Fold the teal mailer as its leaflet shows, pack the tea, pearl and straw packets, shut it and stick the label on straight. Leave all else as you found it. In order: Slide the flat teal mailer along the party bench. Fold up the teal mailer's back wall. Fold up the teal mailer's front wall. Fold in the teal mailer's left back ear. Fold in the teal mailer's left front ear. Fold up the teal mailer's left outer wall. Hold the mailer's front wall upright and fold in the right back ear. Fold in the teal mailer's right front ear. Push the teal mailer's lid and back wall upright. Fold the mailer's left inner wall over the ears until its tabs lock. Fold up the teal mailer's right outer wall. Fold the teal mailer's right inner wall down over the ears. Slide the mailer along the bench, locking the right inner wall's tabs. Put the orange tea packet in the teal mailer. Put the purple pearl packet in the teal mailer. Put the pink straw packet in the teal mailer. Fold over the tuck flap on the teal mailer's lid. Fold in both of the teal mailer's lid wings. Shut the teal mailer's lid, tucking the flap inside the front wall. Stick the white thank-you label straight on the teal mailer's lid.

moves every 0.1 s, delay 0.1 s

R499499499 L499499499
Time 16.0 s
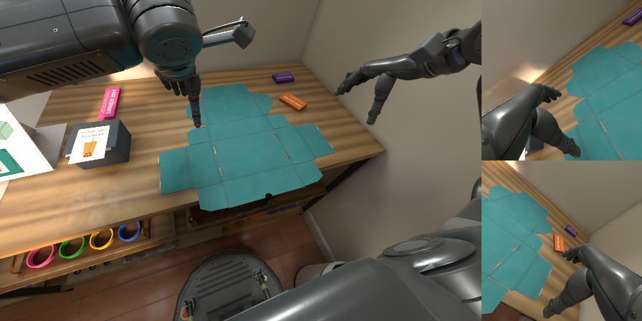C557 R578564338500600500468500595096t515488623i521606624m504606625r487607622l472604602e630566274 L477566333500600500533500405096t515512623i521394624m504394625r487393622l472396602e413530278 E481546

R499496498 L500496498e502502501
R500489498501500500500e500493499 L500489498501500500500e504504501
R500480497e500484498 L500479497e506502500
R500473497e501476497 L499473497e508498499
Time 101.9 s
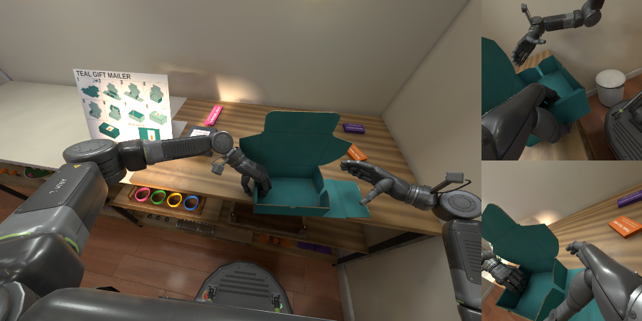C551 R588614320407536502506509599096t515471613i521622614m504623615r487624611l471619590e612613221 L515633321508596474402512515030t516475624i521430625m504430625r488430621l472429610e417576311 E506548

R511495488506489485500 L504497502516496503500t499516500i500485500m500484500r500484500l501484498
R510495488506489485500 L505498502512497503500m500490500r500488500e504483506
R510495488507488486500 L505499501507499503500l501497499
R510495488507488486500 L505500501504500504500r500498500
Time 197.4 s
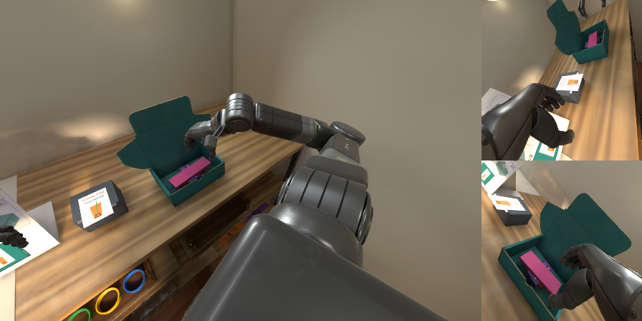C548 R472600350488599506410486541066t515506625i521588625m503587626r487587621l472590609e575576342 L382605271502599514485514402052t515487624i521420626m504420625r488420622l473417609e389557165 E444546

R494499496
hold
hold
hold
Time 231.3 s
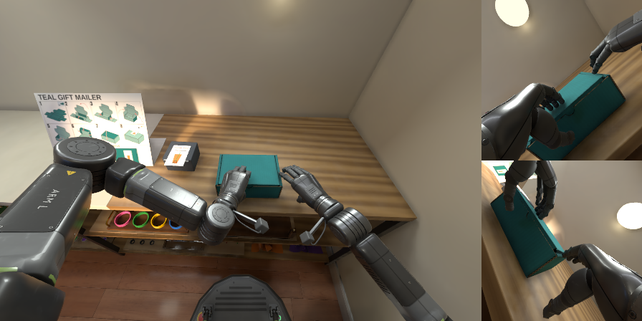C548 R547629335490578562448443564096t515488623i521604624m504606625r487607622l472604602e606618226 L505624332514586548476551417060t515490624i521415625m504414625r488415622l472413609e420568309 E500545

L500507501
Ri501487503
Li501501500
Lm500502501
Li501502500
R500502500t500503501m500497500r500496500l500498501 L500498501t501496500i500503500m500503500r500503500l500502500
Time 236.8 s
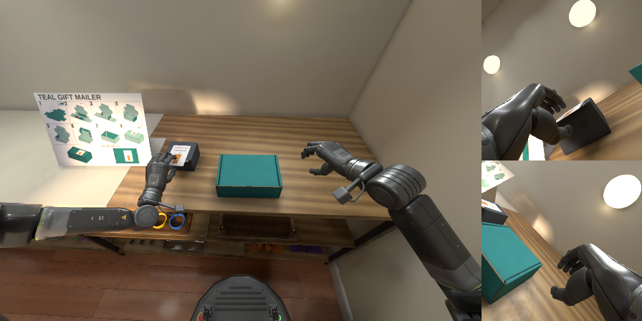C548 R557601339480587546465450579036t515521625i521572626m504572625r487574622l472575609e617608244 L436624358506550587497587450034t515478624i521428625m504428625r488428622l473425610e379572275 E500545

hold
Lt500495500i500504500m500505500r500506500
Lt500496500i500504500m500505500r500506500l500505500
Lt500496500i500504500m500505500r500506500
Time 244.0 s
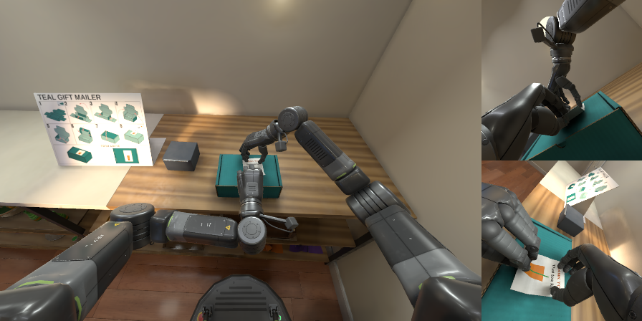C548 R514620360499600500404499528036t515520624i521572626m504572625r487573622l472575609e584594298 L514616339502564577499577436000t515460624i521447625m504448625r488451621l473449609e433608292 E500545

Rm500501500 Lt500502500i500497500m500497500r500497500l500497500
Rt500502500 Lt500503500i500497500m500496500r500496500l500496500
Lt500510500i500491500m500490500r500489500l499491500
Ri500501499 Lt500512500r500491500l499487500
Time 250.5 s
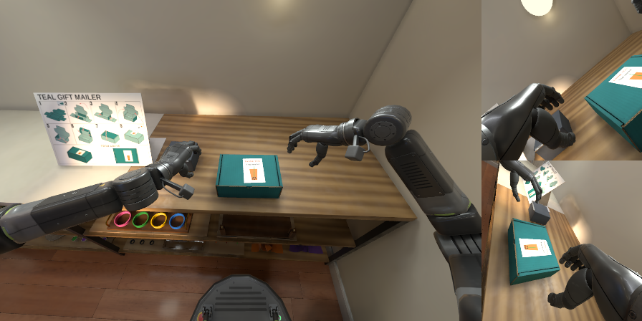C548 R550597342487599511426483565062t515508625i521586625m504586626r487586622l473588609e619592271 L463607344515586548476550417062t515492624i521415625m504414626r487414622l472412609e377578268 E500545

hold
hold
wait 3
L500499498
hold
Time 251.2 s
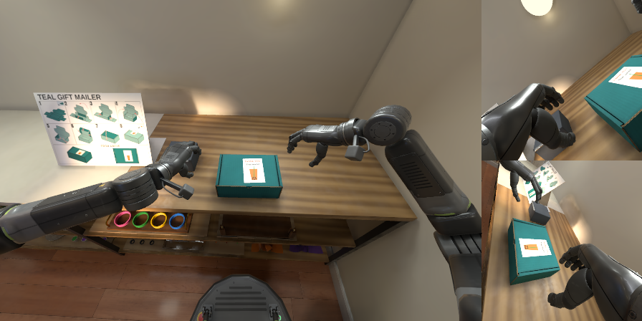C548 R550597342487599511426483565062t515508625i521586625m504586626r487586622l473588609e618592271 L462607344514586548477550417062t515492624i521415625m504414626r487414622l472412609e377578268 E500545

L500499499
hold
hold
hold
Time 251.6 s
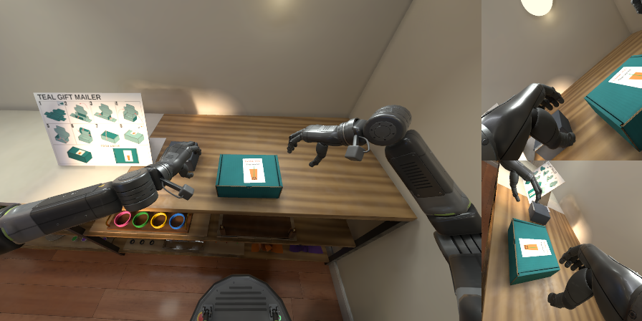C548 R550597342487599511426483565062t515508625i521586625m504586626r487586622l473588609e618592271 L463607344514586548477550417062t515492624i521415625m504414626r487414622l472412609e377578268 E500545

hold
hold
hold
hold
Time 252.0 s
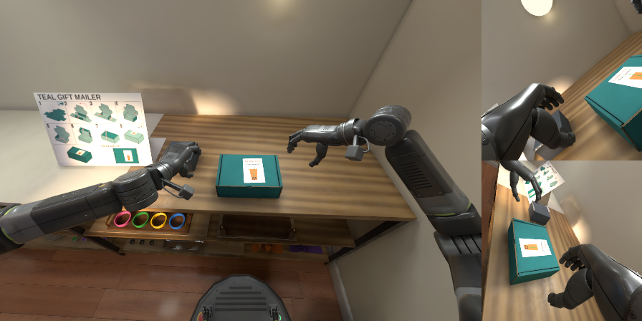C548 R550597342487599511426483565062t515508625i521586625m504586626r487586622l473588609e618592271 L463607344514586548477550417062t515492624i521415625m504414626r487414622l472412609e377578268 E500545

hold
hold
hold
hold
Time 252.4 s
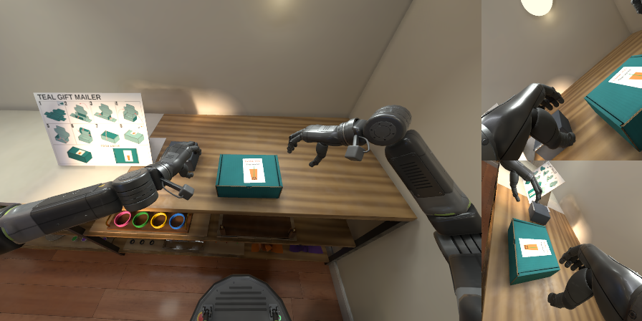C548 R550597342487599511426483565062t515508625i521586625m504586626r487586622l473588609e618592271 L463607344514586548477550417062t515492624i521415625m504414626r487414622l472412609e377578268 E500545

done
